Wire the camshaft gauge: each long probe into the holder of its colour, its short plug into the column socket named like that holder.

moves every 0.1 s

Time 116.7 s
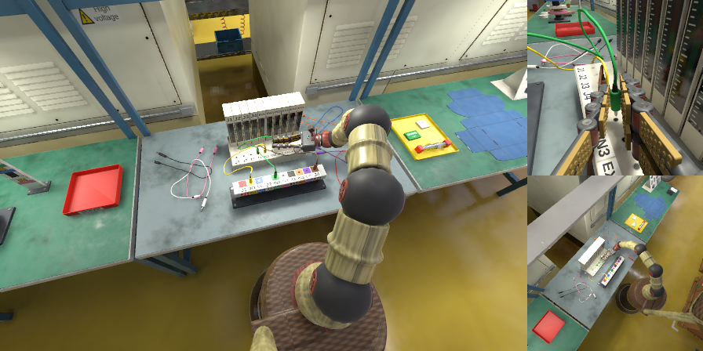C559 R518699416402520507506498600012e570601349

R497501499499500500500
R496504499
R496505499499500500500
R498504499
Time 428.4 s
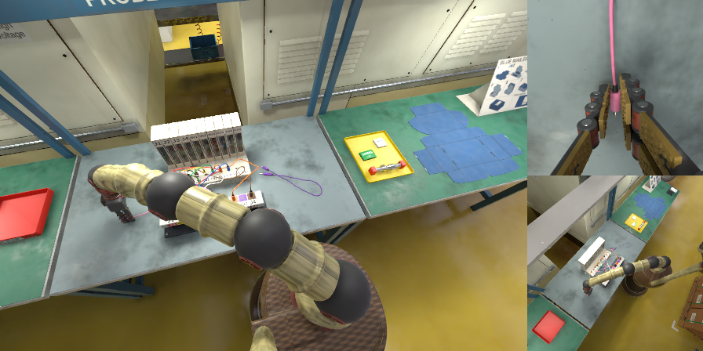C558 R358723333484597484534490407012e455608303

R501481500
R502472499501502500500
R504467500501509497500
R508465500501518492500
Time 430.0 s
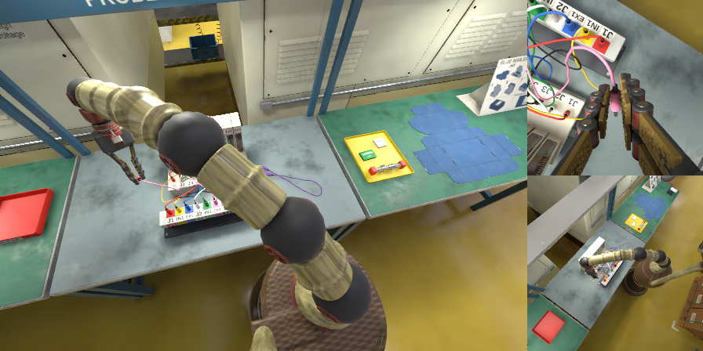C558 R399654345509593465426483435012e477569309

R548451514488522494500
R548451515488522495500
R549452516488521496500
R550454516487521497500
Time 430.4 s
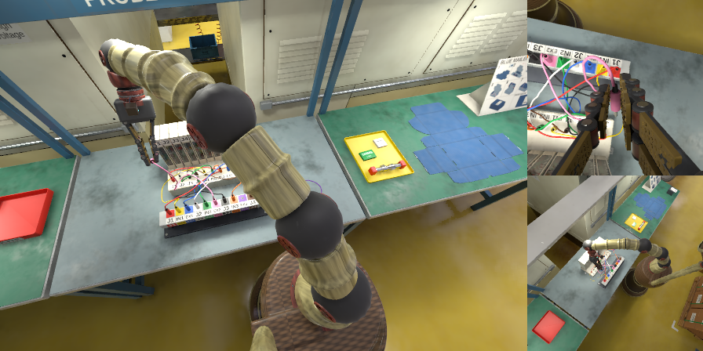C558 R417635351502586449409480464012e491559314

R551456517486522497500
R551457518486523498500
R552459520486523499500
R553462521486524500500
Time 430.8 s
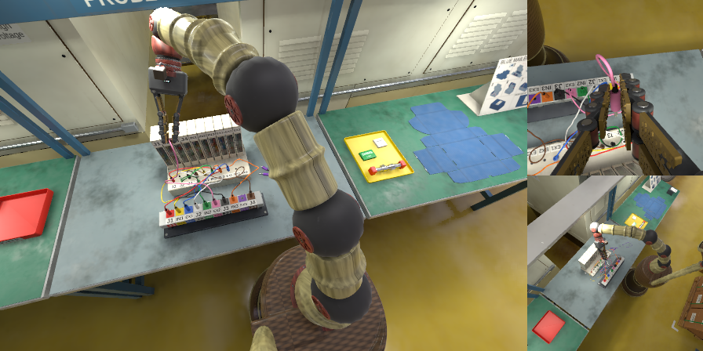C558 R436618359485575435402479498012e507552317

R555467523485525501500
R556473524484527503500
R555485527483529504500
R552498528482529505500
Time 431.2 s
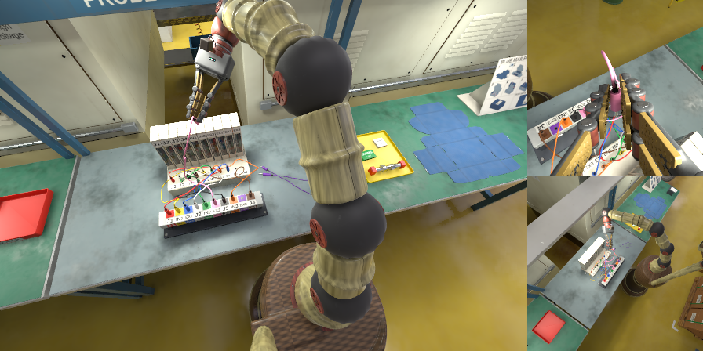C558 R458608369457559432410480539012e524547319

R544517528483529506500
R536534527484528506500
R526549522487525506500
R518557518489522505500
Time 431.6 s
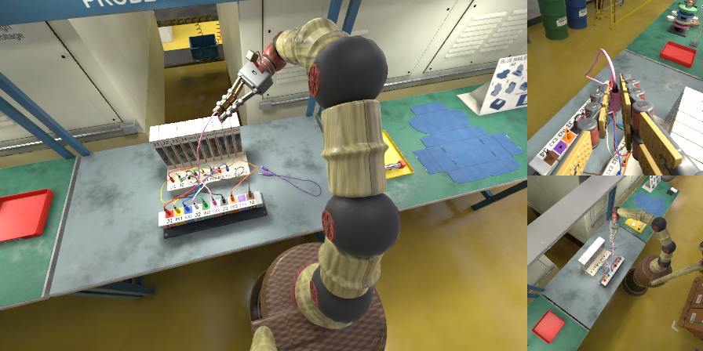C559 R472620380428539443434486574012e536550325

R510562514492519504500
R506564512493517504500
R502566509495515503500
R501566507495514503500
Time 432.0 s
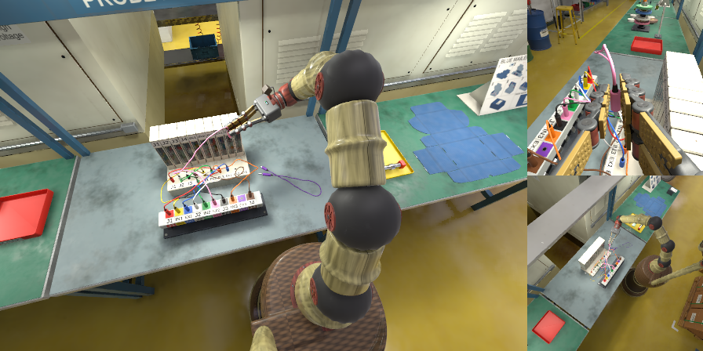C559 R475646386413528459455492589012e541560333

R499565506496513503500
R498566504497512503500
R498566503498512502500
R498565502498512502500
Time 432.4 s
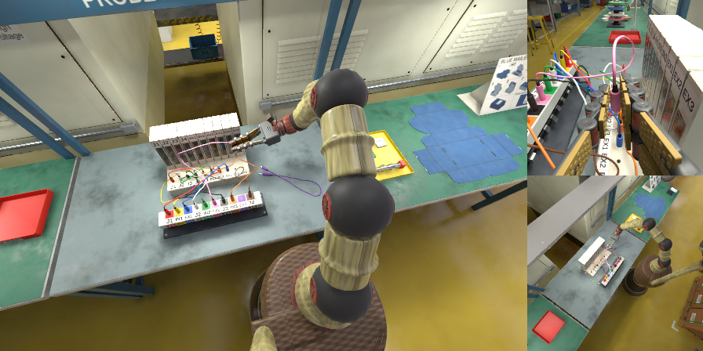C559 R475670389407523471469496595012e543575343

R498560501499511502500
R498554500500510502500
R498541500500508501500
R499528499500506500500
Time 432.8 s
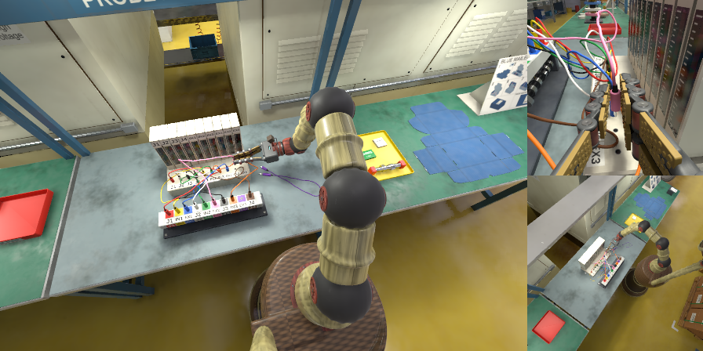C559 R474694389403519485484497599012e544590350

R500512499
R500503498
R500499499
R500499499500500500500
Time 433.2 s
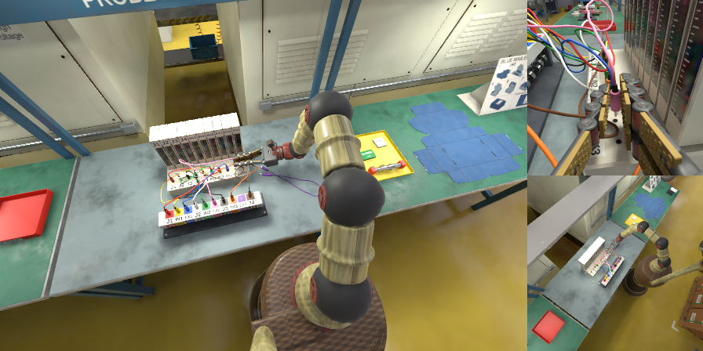C559 R474700390403519489488497599012e543592350

hold
R501499499
R502502499499500500500
R501503498
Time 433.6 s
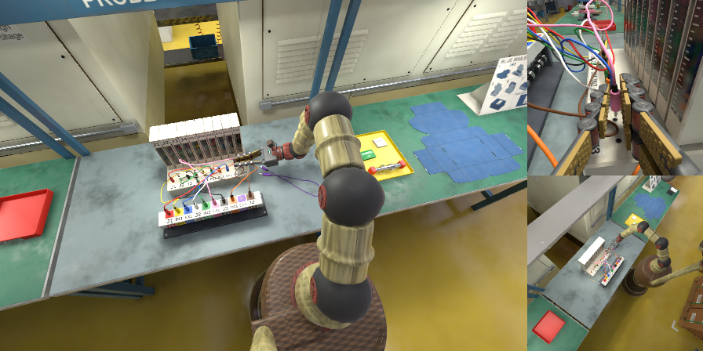C559 R474700390402519489488498599012e544593351

R500503499
R499502499
R498501499
R499501498
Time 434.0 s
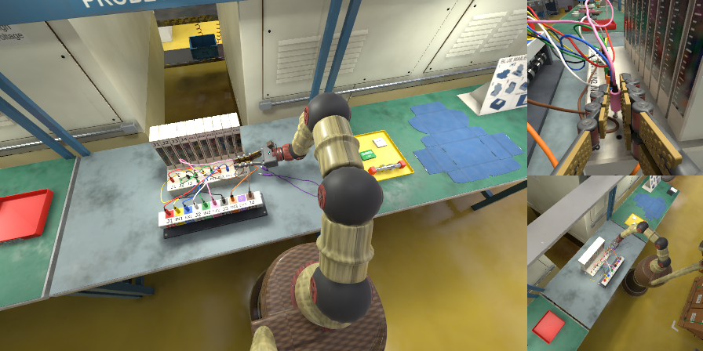C559 R474702390402519489488498599012e543594351

R500503498
R500503499
Re499510499
R500499500500500500500
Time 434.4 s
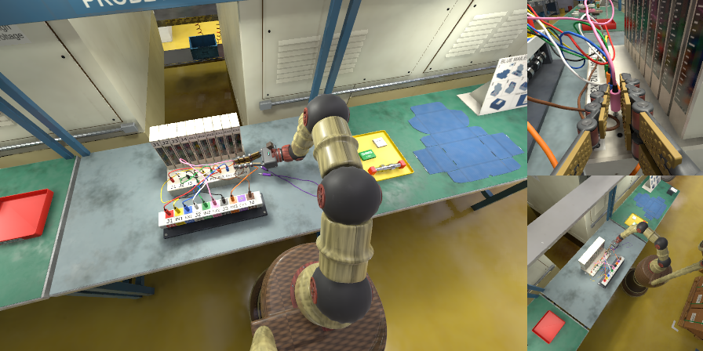C559 R473703389402519488488498599012e543596351

hold
hold
R500500499
R500501499
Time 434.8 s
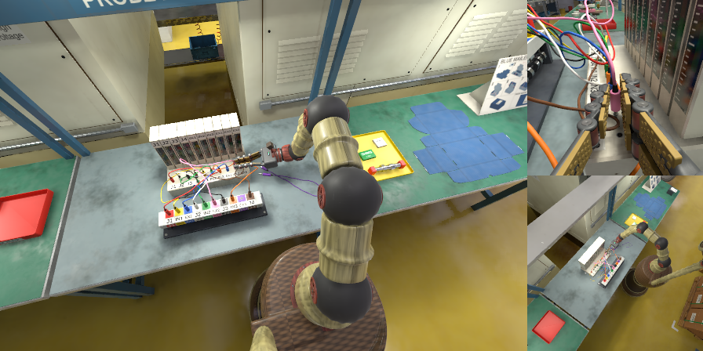C559 R473703390402519488488499599012e543596351

R500505499
R500508499
R500510499
R500511499
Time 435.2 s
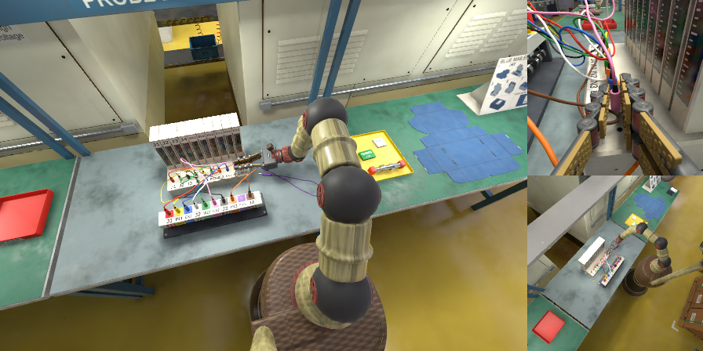C558 R473706390402518488488498599012e543599353

R500509499
hold
hold
hold
hold
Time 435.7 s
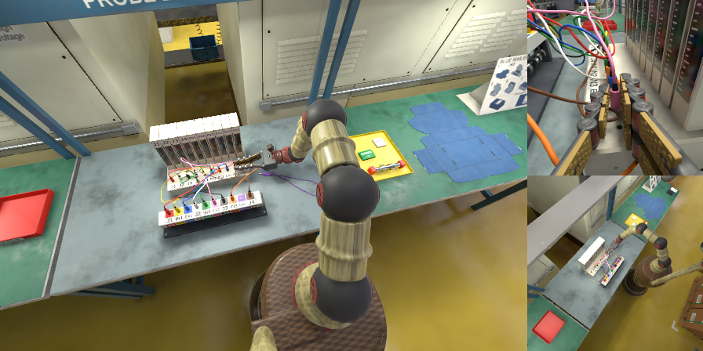C558 R473706391402517488488498599012e543601354

R500501499
R500498499
R500497499
hold
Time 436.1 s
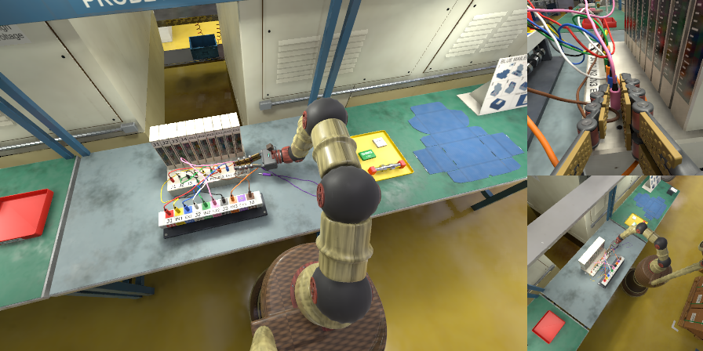C559 R473706390402519488488499599012e543599352

hold
R500498499501500500511
hold
hold
R501498499
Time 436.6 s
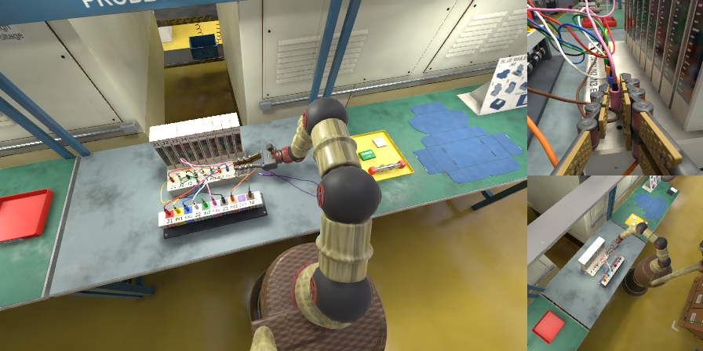C559 R473706389403519488488498599012e543598352

R507494500
R513488500
R516476501
R514469501500499499516
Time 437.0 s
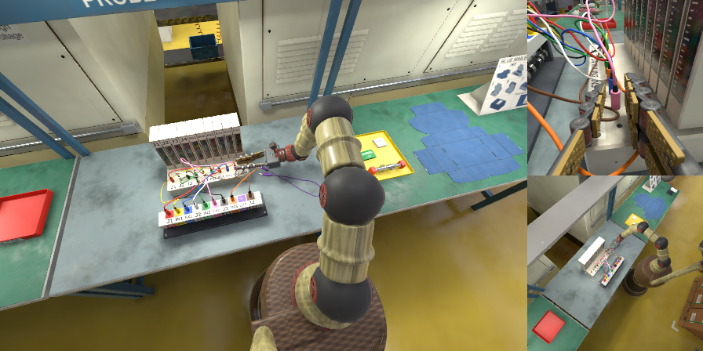C559 R477702390402519489488498599023e546595350

R510474499501493494500
R508486498504486488500
R509495498508479482500
R513499496511476480500
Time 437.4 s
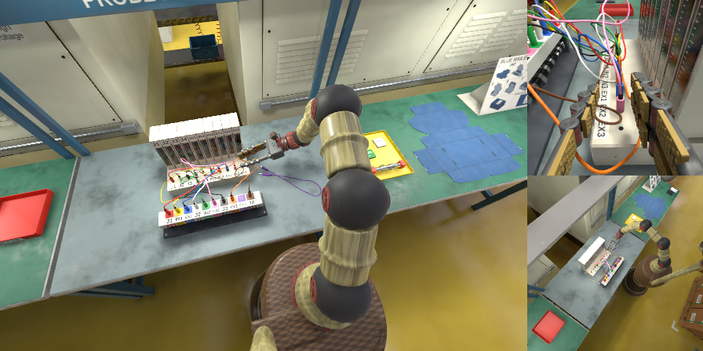C558 R481695390407530478476497597039e545585348

R517501495513474480500
R520503494516473482500
R521505495518472484500
R522507495519472486500
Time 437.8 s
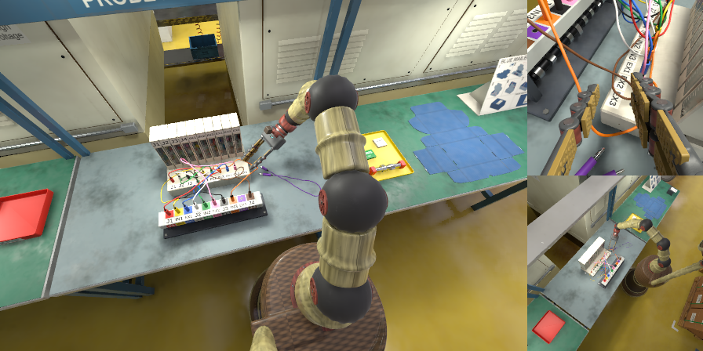C559 R488697388431558457442490581039e540578345

R522509496519472488500
R522509497520471490500
R521509498520471492500
R521508498520470493500
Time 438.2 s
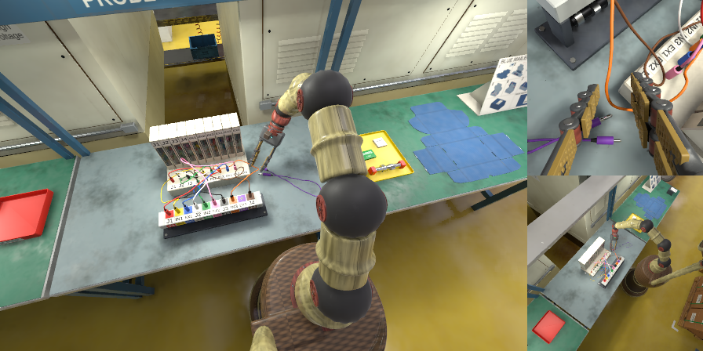C559 R498701386462581455412482544039e535573341

R520508499519469495500
R518507499518469496500
R516507500518469498500
R515506501517468499500
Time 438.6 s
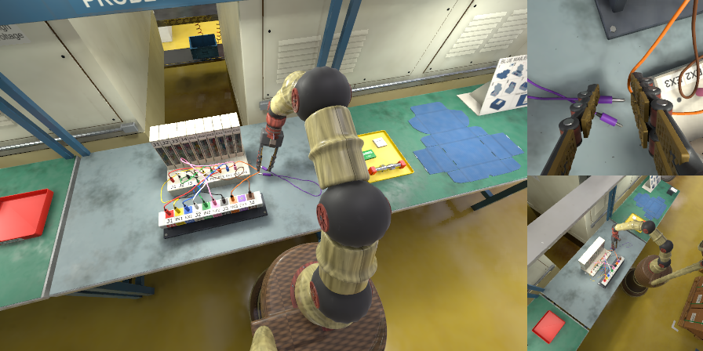C559 R504704387481591464402481505039e532568335

R513505501516468501500
R511504502515468501500
R510503502514468502500
R508503502513467503500
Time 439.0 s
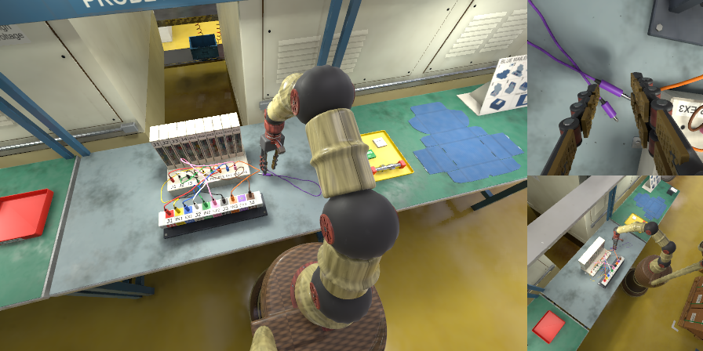C559 R509707388492598480411484458039e531563329

R507503501512467504500
R505502502511467505500
R504502501509467506500
R503503501508467506500
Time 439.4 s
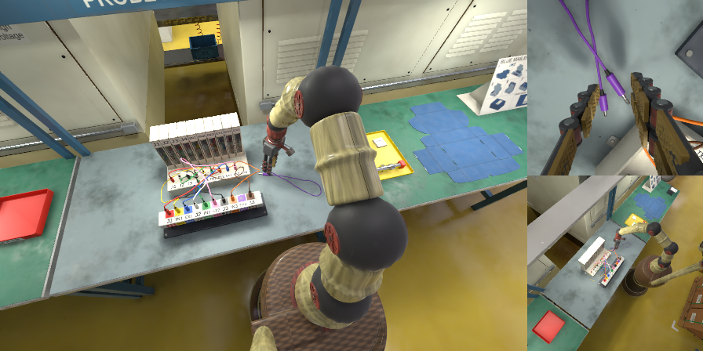C558 R511709389492599493446490417039e532561326

R502505500506468506500
R501505500504471505500
R500503500502478504500
R500502499501485503500
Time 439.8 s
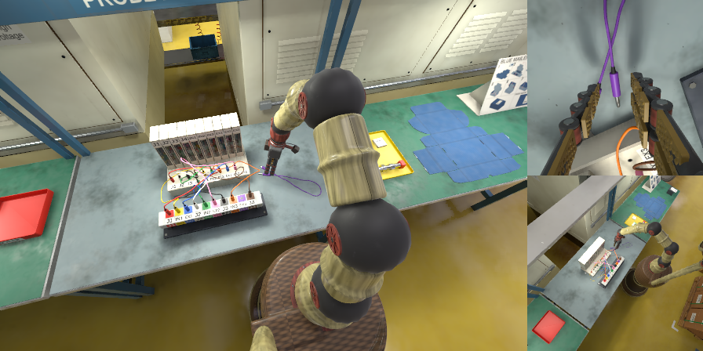C558 R511711389487599495483493402039e533563326

R501501498501492502500
hold
Re500507501
hold
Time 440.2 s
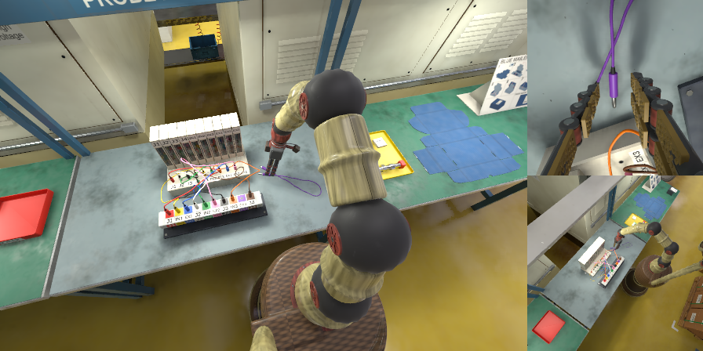C558 R511712389485599495490493401039e534563326

hold
hold
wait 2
R500498499
hold
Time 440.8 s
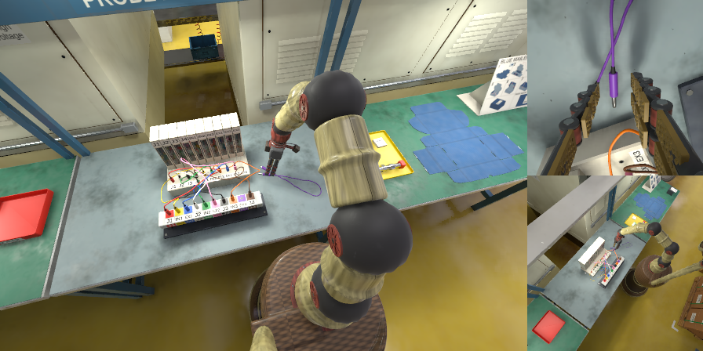C558 R511712389485599495490493401039e534563326

hold
hold
R499507499500501500483
R497516499499502500500
R496521498499502500500
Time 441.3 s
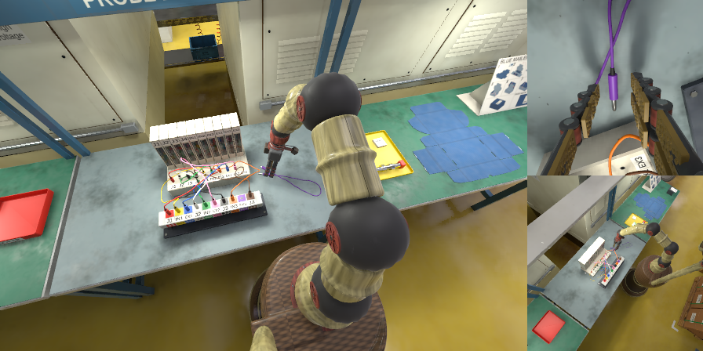C558 R510716389485599494488492401039e533565328

R497518499
R498514499
R499511498
R500507498
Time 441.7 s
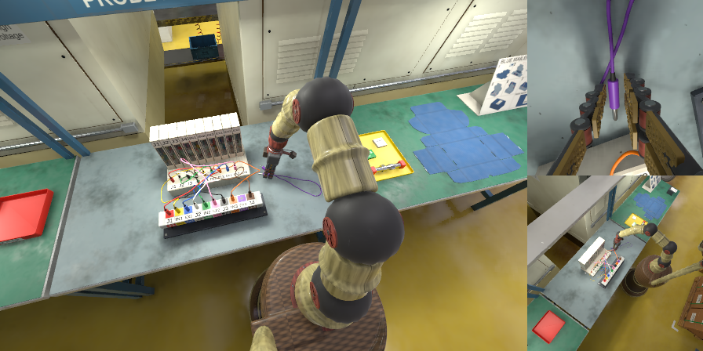C559 R509722389485599494488493401022e532570330

R500504498
hold
R501503499500500500485
R501502499
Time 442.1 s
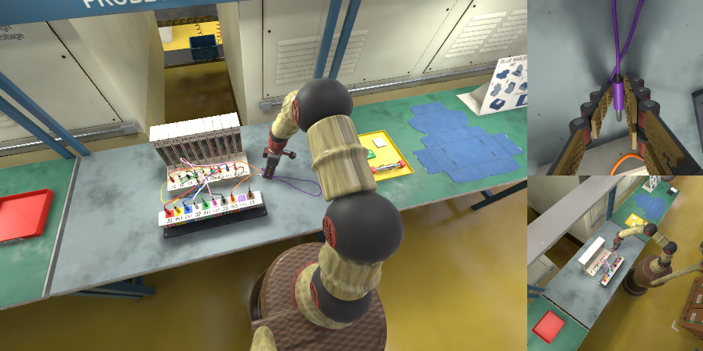C558 R509723389485599495488493401021e532570331

hold
hold
hold
hold
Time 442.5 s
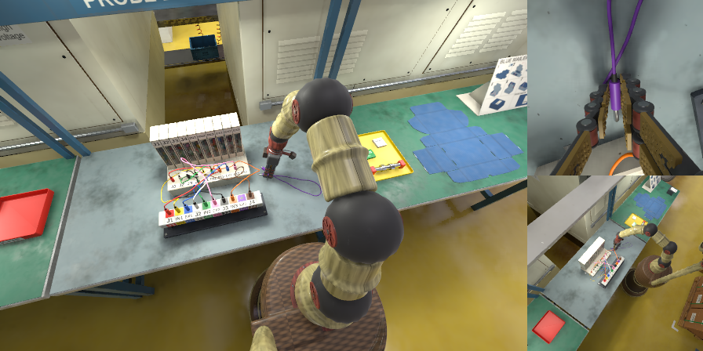C558 R509723389485599495488493401013e532570332

hold
hold
hold
hold
R501499499
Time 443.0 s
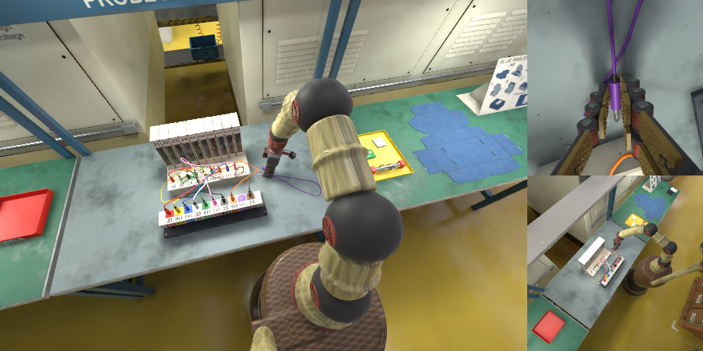C558 R509723389485599495488493401012e532570332

R501494499
R501484499
R501473499500499499500
R501462498500495494500
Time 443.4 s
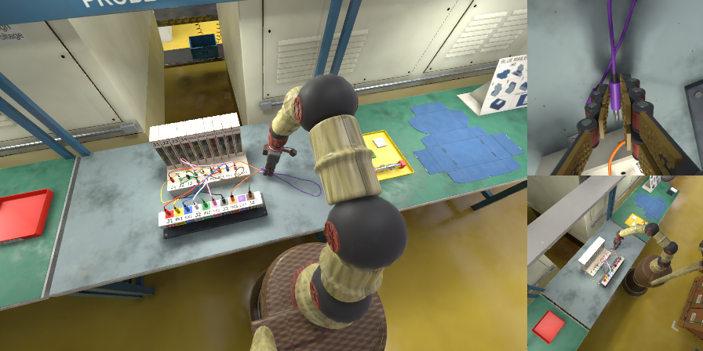C559 R509718388486599495488493401012e532567328

R501454496499489487500
R500445492500484480500
R498438488502481476500
R496436481504479475500
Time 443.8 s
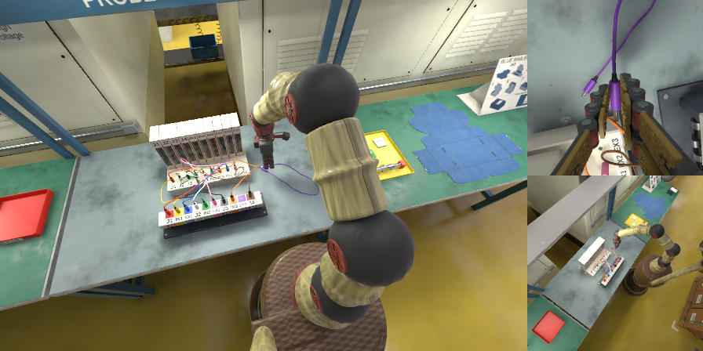C559 R509697386510599496506495400012e526555317

R494437475505479476500
R491440469506478477500
R488444464507478478500
R484451458509478479500
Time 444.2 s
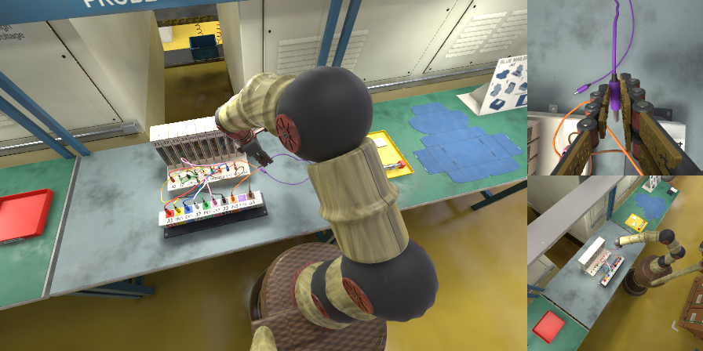C558 R505671373542589515538498408012e522544297

R480458454510478480500
R476466450511477482500
R473475448512477483500
R471489448513475484500
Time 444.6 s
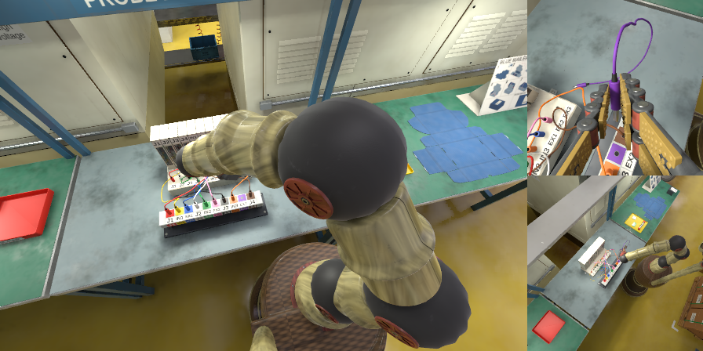C558 R496660356552575541562500422012e521538279

R469502452514474484500
R472517464516473486500
R477528477517473488500
R485537490519473490500
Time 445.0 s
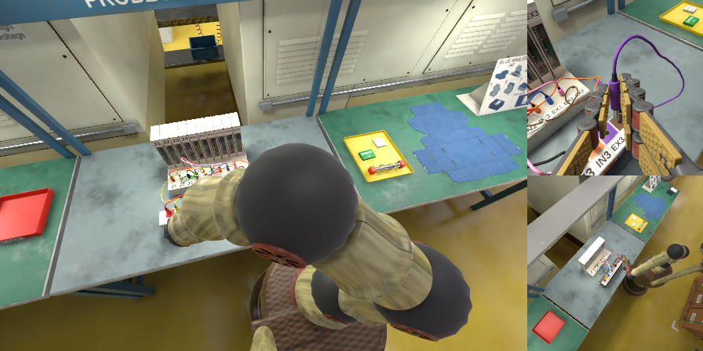C558 R485665342544552573586499449012e512544271

R491539498520473492500
R496536503520475494500
R498530503519478496500
R500522501515483498500
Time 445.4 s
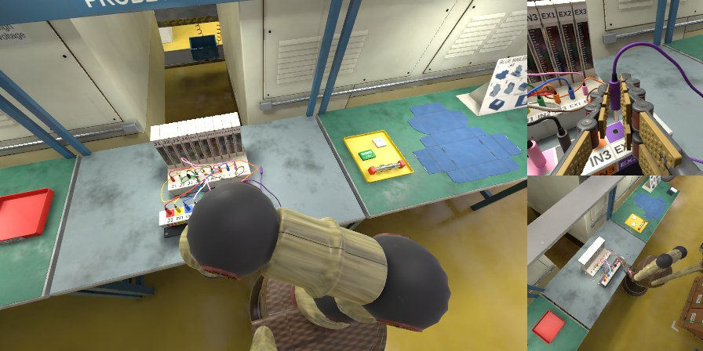C558 R482680342517522596599500483012e496562270

R500514499511488499500
R501506499
R501502499502498500500
hold
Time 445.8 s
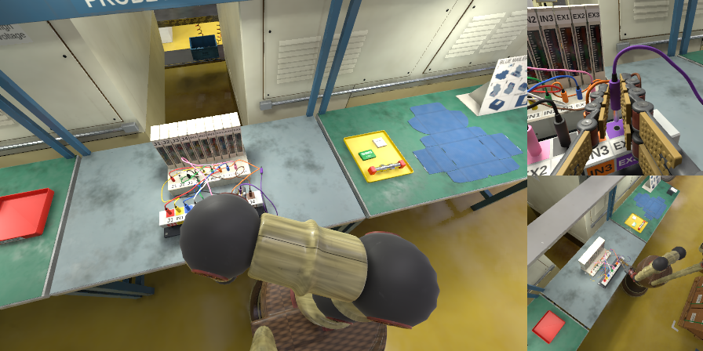C558 R482683342509515598600500490012e491570271

hold
Re509501499
Re507501498
hold
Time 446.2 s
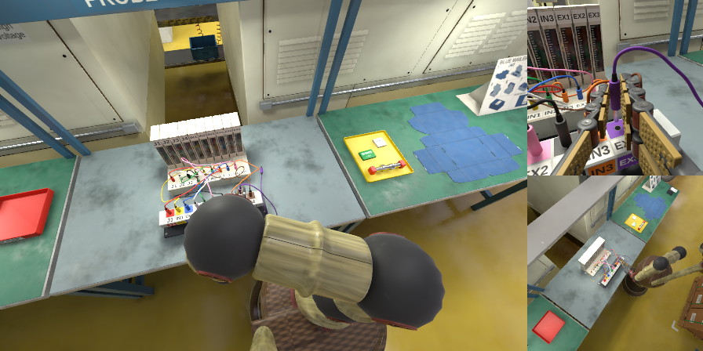C558 R481683342510515598600500490012e492570270

hold
hold
hold
hold
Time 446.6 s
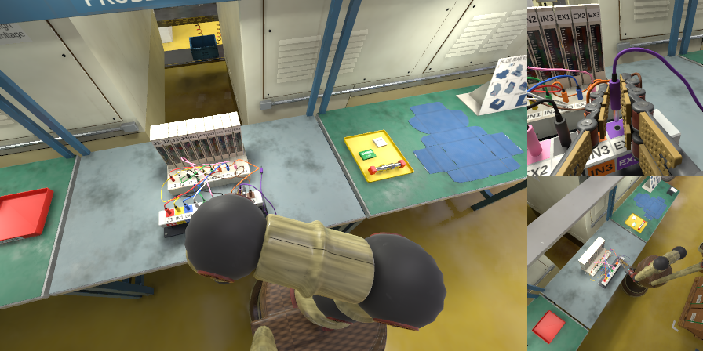C558 R481683342510515598600500490012e493570270

hold
hold
R502502499
R502505499501500499500
R501506499
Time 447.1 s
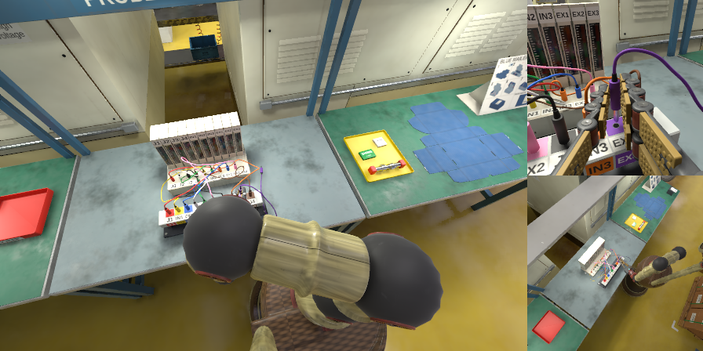C558 R481684342510514598600500490012e491571270

R501505499
R501506499
R502507499
R502508499
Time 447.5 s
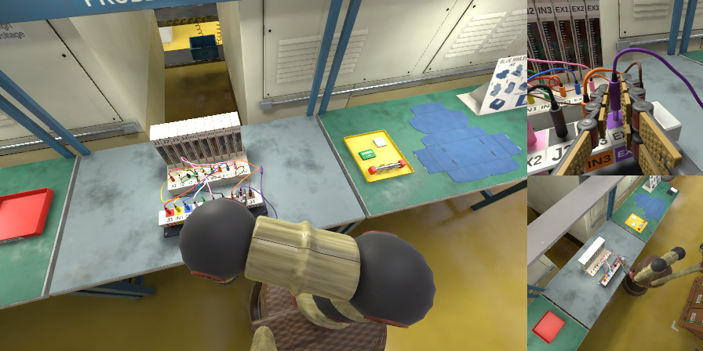C558 R482687342510514599600499490012e489574271

R501508500
R501507500
R501507500
R502508499
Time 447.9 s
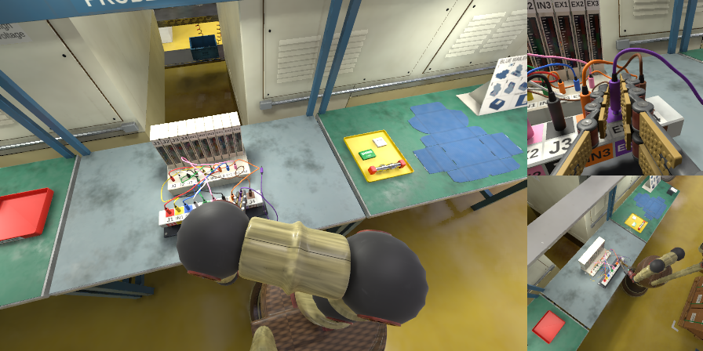C558 R481690342510513599600499490012e487577271

R502510499
R502512500
R502510500
R502508500
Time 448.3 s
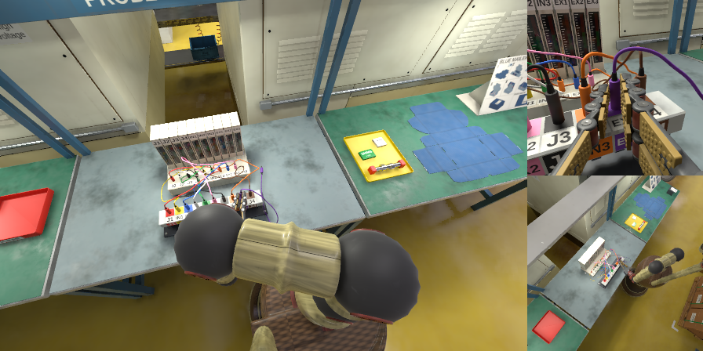C558 R481692342510511599600500490013e485581272

hold
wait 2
R502502500
R502498500
hold
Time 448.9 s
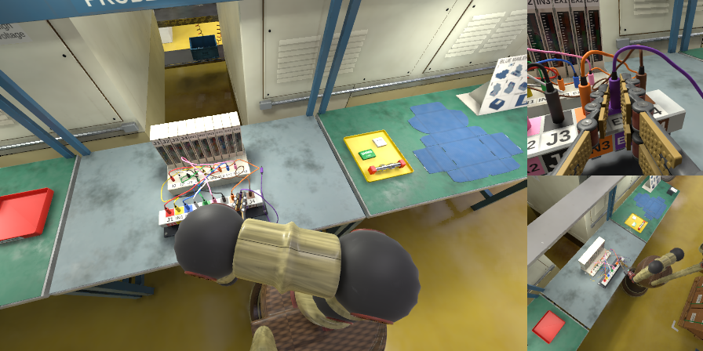C558 R481693342510512599600500490012e485580272

R502498500
hold
hold
R502498500500500500511
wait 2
